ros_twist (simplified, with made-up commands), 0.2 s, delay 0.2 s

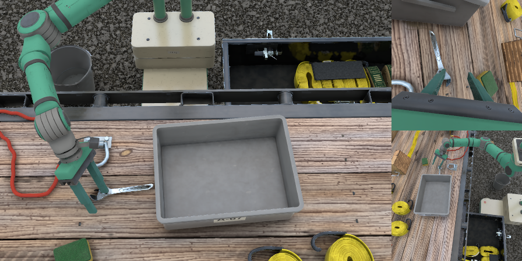R 774 -172 472, 45 29 -85, 89 -27 38, 70. Camera 1188 123 1675, -47 -1 -88, 1 100 -1

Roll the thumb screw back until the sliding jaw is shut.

twist: {linear: {x: -0.007, y: -0.011, z: -0.019}, angular: {x: 0.00, y: 0.00, z: 0.01}}
gripper: {position: 0.070}
